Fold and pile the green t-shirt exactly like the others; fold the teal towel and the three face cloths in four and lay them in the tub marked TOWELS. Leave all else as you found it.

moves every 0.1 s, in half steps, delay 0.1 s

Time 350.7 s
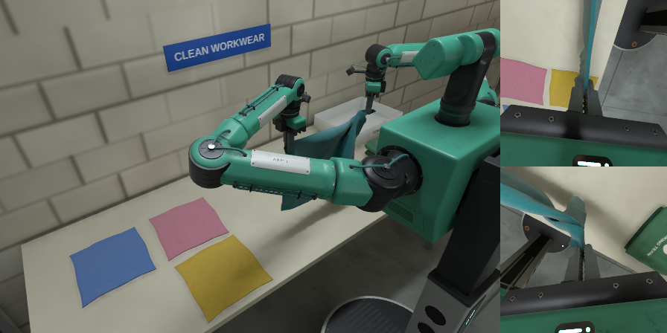C535 R609648547499600500528500596005e696603569 L524648486500600500558500418003e467607409

B501453501
B501457501
B501462501
B500467500
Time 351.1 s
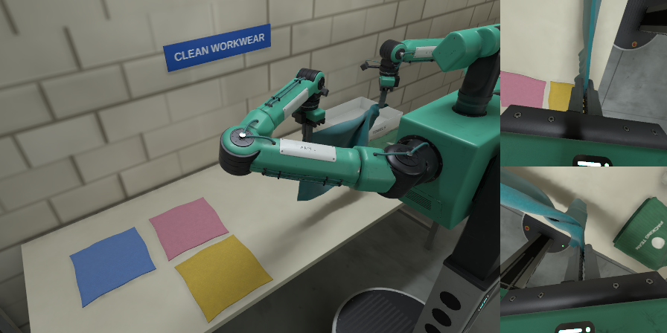C535 R625648558499600500528500596005e712603581 L540648497500600500558500419003e484607421

B500473500
B500478500
B500483501
B500488501
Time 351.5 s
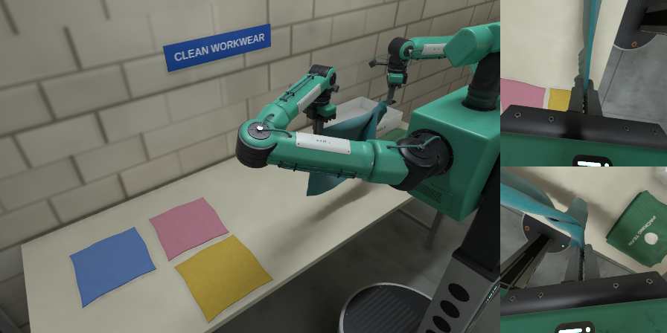C535 R635648564499600500528500596005e722603588 L549648503500600500558500419003e494607427

B501494500
hold
hold
hold
